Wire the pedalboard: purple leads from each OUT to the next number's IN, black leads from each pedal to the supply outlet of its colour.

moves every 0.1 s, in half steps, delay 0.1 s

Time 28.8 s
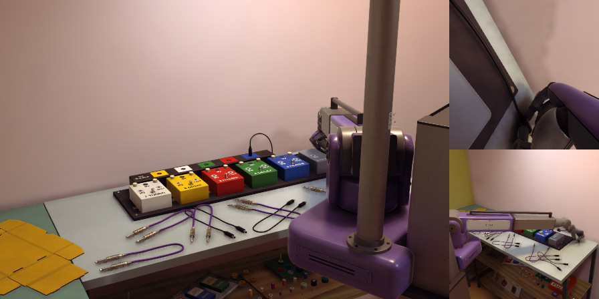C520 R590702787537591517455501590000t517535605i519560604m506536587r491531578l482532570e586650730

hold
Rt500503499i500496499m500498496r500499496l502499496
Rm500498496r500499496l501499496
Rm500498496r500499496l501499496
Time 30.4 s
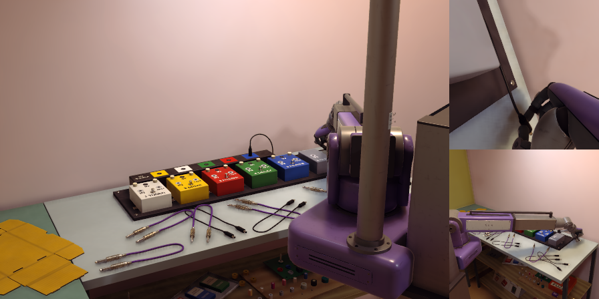C520 R593696783532590530430501572000t517537604i519558604m507532571r492528565l483531557e596645726

R512498490504470497500t501506496i501493496
R512498488502470500500
R514500487502470500500
R514502487502470498500
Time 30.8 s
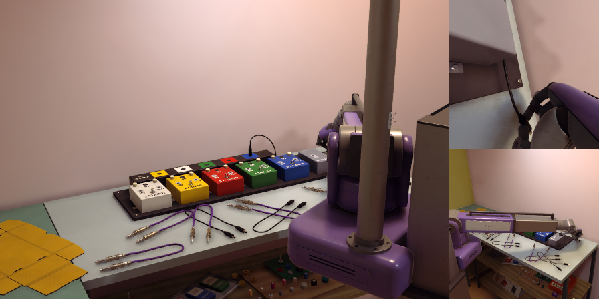C520 R595696781526589538417501555000t517537604i520558603m507533570r492529564l483531556e603645725

R514504489504470497500
R512504490502472498500
R512504490502472500500
R510504490502472498500
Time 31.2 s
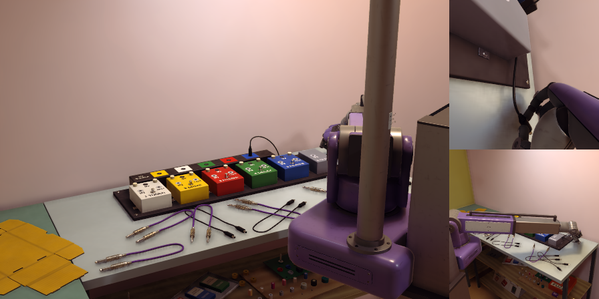C520 R598697780519587545407501537000t518537604i520558603m507533570r492529564l483531556e610647726

R510506490502476498500
R507510493502482500500
R503518495500490500500
R502520498500496500500t500503498i500497498r500500499
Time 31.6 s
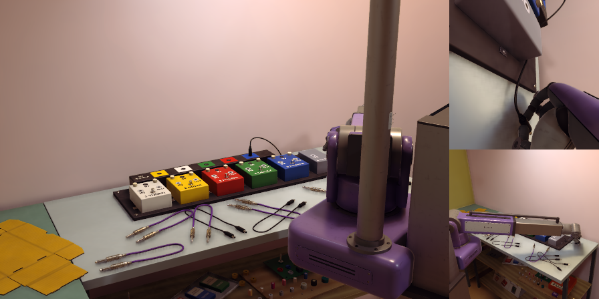C520 R600699778511587549402501520000t518537604i520558603m507533570r492529564l483531556e616649727

Rt499500500i500501500r500501500
Rt500499500r499500500
Rr499500500
Rt500498500i500500499r500500499
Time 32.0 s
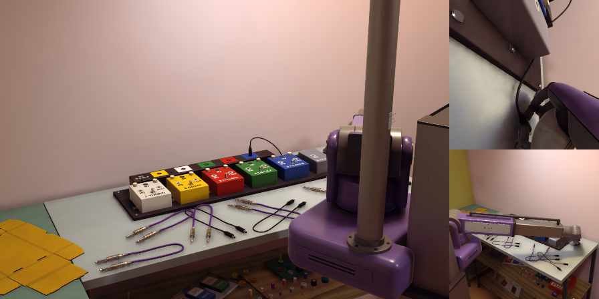C520 R600701778511587549402502519000t517536604i520560604m507533570r492529565l483531557e616651727

Rt500498500i500501500r500500499
Rt500494500i500505501m500500501r501500500l500500501
Rt500491501i499508501m500501508r499500506l500500506
Rt500493501i498506501m500501511r499501507l500499507
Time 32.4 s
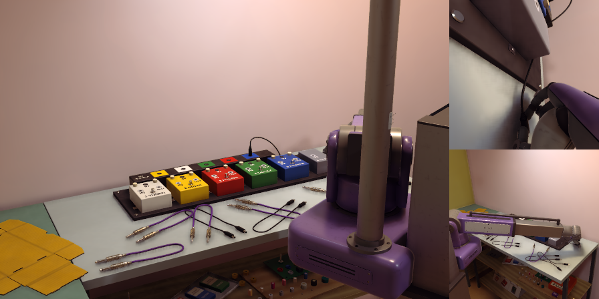C520 R600701778511587549402502519001t518532604i520563604m507533571r493529565l483531557e616651727

Rt500497500m500502511r499501505l500501509
Rm500503508r500501503l500501505
Rt500501499m500501503r500501503
Rm500501503r500501503l500501502
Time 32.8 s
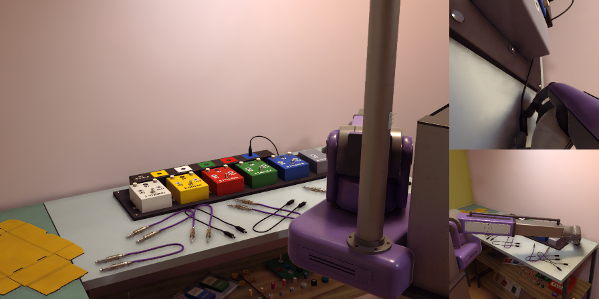C520 R600701778511587549402502519010t518527604i518568605m507535583r492530573l482531565e616651727

R500496498m500501503r499501503l500501502
Rr499501503l500501502
Rl500501502
R500490498498502500500r500500502l500501502
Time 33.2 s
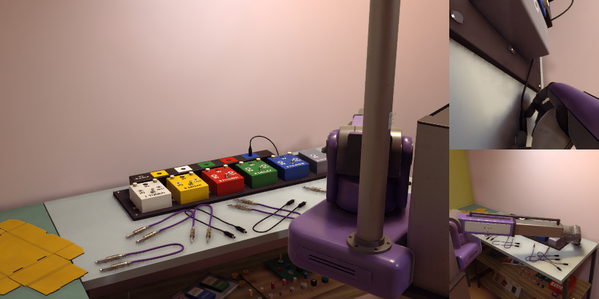C520 R600701778511587549402502519009t518528604i518568605m507536586r491531577l482532567e616650727

R498474498496504501500l500501502
R498468500492510501500
R498476500484520503500l500500502
R498486502479528506500l500500501
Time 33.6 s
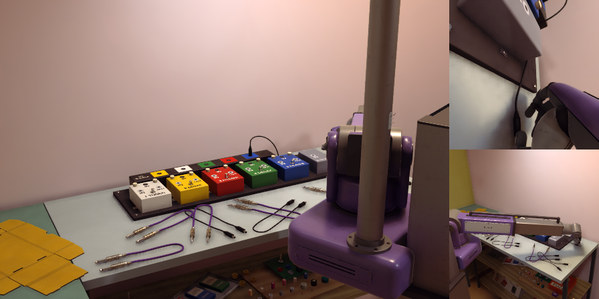C520 R600697778513589544403502524009t518528604i518568605m507536586r491531578l482533569e615646728

R498492502477530506500l500500501
R498494502477532506500l500500501
R498494502477532506500
R498494502479534506500
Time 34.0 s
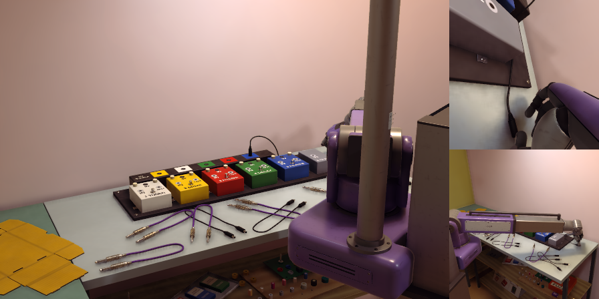C520 R600696778516595528409503541009t518528604i518568605m507536586r491531578l482532570e613643731

R498496502479534506500
R498496502480536503500
R498496502480536503500
R498496500482536503500
